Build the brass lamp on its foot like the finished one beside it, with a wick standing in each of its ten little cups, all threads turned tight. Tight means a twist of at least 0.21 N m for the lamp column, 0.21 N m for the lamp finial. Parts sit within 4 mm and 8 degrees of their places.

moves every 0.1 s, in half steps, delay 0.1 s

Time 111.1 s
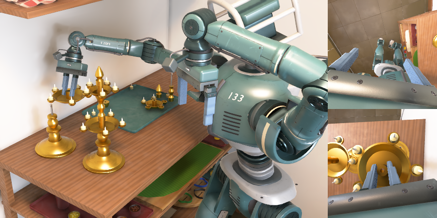C527 R410671619485591461407500537023e490637653 L521614476500600500455500589110e583578436

R439496481
R447498483
R465504489
R482512494
R496516500
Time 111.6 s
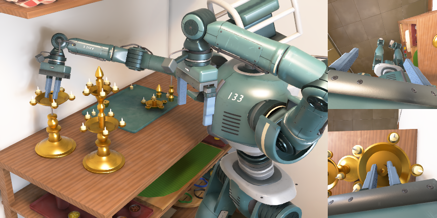C527 R395672615484591461407500537023e477639639 L521614476500600500455500589110e583578436

R502514501
R502506501
hold
hold
hold
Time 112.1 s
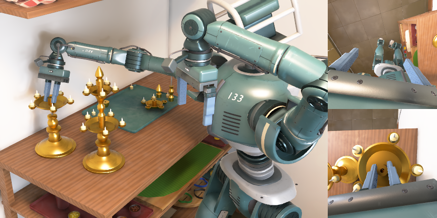C527 R394676615484591461407499537023e477640639 L521614476500600500454500589110e583578436

R502512501
R502526501
R502536501
R502536501
R502526501
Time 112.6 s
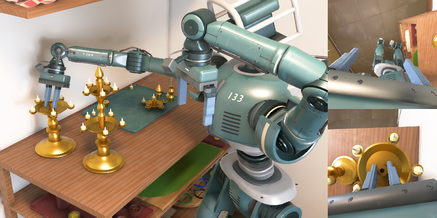C527 R394683615484591461407499537023e478643640 L521614476500600500455500589110e583578436

R502512501500498500500
R502504501
R500502500500500500511
R500500500
hold
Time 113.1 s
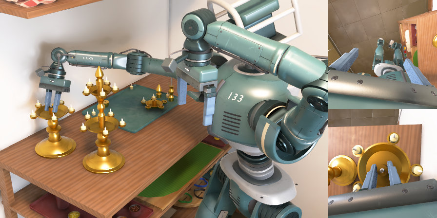C527 R394686615484591461407499537033e478643640 L521614476500600500455500589110e583578436

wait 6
R500502500
hold
hold
hold
R504480509
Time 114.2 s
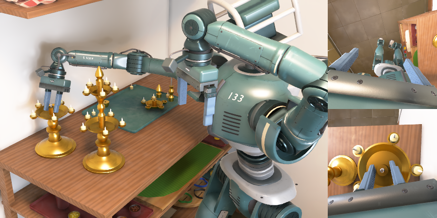C527 R394686615484591461407499537034e478644640 L521614476500600500455500589110e583578436

R510456519
R518438533500504500500
R528436544500512500505
R543456553497522501500
R559484562497532501500
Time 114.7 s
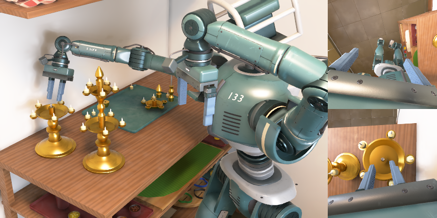C527 R398674621482591462409499541037e481640644 L521614476500600500454500589110e583578436

R569506568497540501500
R577518567497546501500
R578524568497548501500e616444555
R578524568496546502500
R577524570496546502500
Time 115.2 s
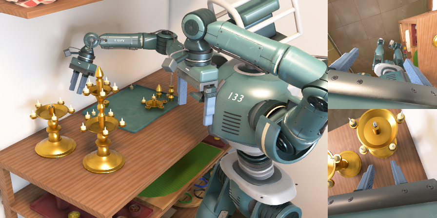C527 R417675639467590470430499572039e509628663 L521614476500600501454500589110e583578436

R579524571497548501500
R579522571499548502500
R578522573499548502500e591464499
R580522574499546502500e586472495
R578522573498546503500
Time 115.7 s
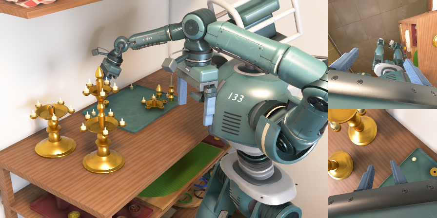C527 R438682658454588485468500595039e536616667 L521614476500600501454500589110e583578436

R579524571499548502500
R581524572501548503500
R582522573501546503500
R582522573501546503500e543468478
R582524573501548503500e531468479
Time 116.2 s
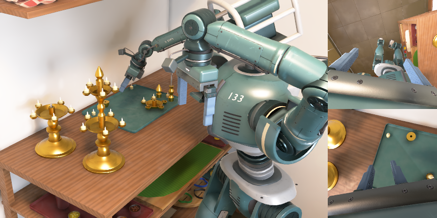C527 R460688678449586506512500599039e554607662 L521614476500600500454500589110e583578436

R582524573502548501500e516466480
R584522574502548501500
R584522574503548502500
R584522574503548502500e482468487
R585522572503548502500e506498497
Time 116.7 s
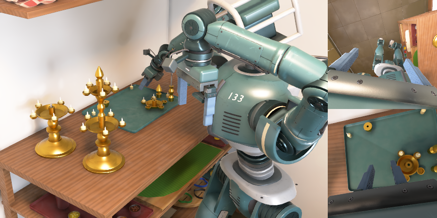C527 R485694700456584531557500582039e556596656 L521614476500600500454500589110e583578436

R587522573502548504500e533524503
R588522572502548504500e532528505
R586522571503548502500e516520505
R581520568503546499500e500514507
R562516552502536501500e493508508
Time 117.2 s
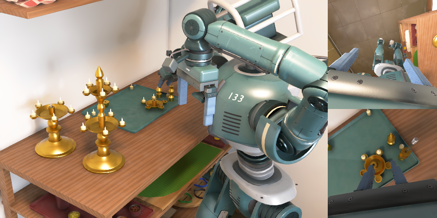C527 R509700719472582549587500550039e561601657 L521614476500600501454500589110e583578436

R544510535502524501500e490504506
R522504517503512499500e494502503
Re497502501
R500500500500502500500
hold
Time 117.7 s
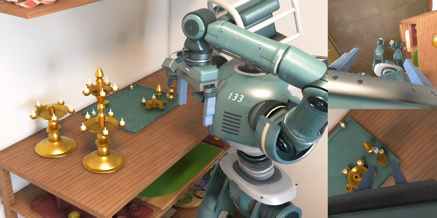C527 R516702725479582554593500536039e560601658 L521614476500600501454500589110e583578436

hold
R495516509
R491532520
R489546526
R489548526
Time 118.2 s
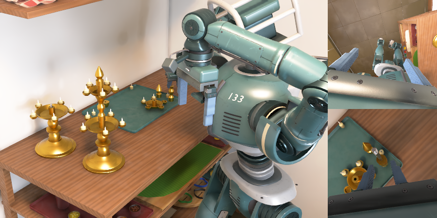C527 R515707728479582554594500535039e558607661 L521614476500600500455500589110e583578436

R491534520
R495520513
R499512506
R498506503498500499477
hold
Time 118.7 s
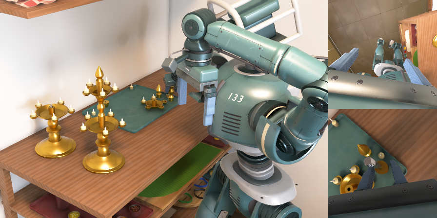C527 R514714732480582554594500535038e554612664 L521614476500600500455500589110e583578436

hold
hold
hold
hold
Re526514499
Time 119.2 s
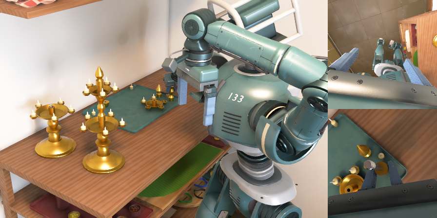C527 R514714732480582553594500535027e553612664 L521614476500600500455500589110e583578436

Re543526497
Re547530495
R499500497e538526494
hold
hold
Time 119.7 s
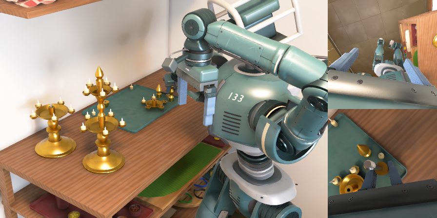C527 R514714732480582554594500535027e563618663 L521614476500600500455500589110e583578436

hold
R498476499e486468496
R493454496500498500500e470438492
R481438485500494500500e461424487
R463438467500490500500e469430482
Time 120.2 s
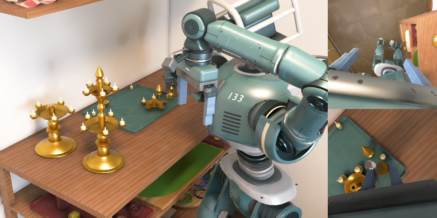C527 R513708731479582553593500536028e560612662 L521614476500600500454500589110e583578436

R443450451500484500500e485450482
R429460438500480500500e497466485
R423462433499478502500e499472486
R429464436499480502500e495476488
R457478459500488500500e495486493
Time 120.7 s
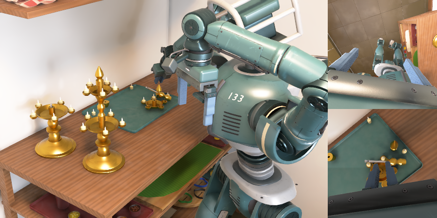C527 R494694715470582548585500552016e555597657 L521614476500600500454500589110e583578436

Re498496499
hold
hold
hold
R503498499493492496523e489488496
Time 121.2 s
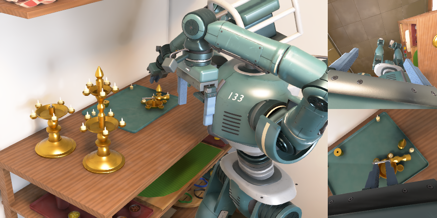C527 R492693713469582548584500554016e555597657 L521614476500600500455500589110e583578436

R503494502489482491500
R501490505489478491500
R503496506486470488500
R509504508481460482500
R512514507478454478500
